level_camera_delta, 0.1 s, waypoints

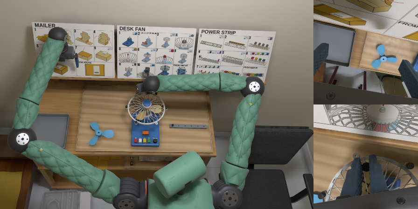R 29 1495 1048, -20 86 48, 92 0 39, 12. L -383 1332 1061, 0 100 0, 100 0 2, 110. Camera 1762, 6 85 53, 100 -7 0

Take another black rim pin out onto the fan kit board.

R538494482500499500488 L500500500500500500500
